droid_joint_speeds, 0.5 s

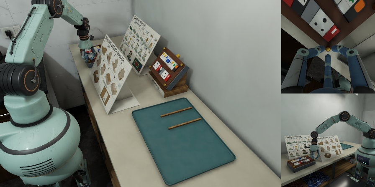R joints 27 54 71 3 50 128, 557 -291 73, 2 -1 -100, -92 -39 -1, 22, tips 0 -19 146, 17 10 147, -17 9 146. Torso joints 317. Base. Camera -743 -241 792, 73 -24 -64, -32 -95 0

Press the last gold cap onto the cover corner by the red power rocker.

[0.00, 0.02, -0.07, -0.01, 0.10, 0.01, 0.88, 0.000, 0.007, 0.000, -0.008, -0.005, 0.001, 0.009, -0.004, 0.000, 0.000, 0.000, 0.000, 0.000]
